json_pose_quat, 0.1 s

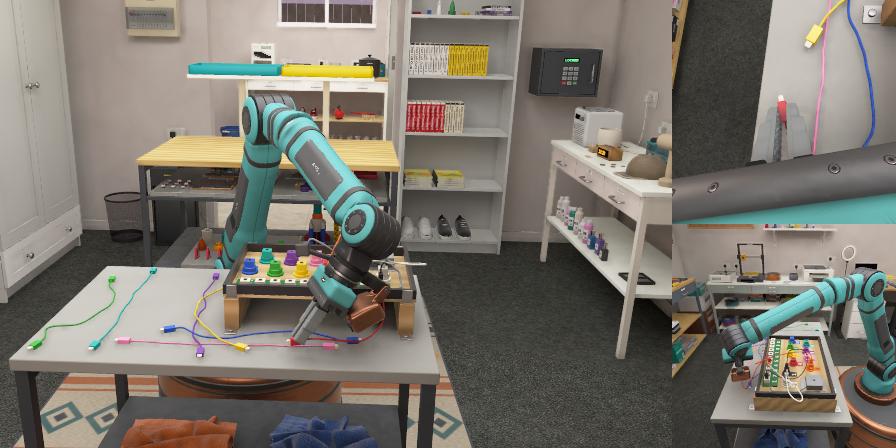R 684 539 44, 37 -43 -82, -76 -65 0, 8. Camera 1610 1023 568, -87 -39 -29, -42 91 2
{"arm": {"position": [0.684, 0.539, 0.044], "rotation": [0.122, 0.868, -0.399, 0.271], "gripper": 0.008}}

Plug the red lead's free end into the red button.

{"arm": {"position": [0.666, 0.543, 0.093], "rotation": [0.107, 0.842, -0.494, 0.188], "gripper": 0.000}}
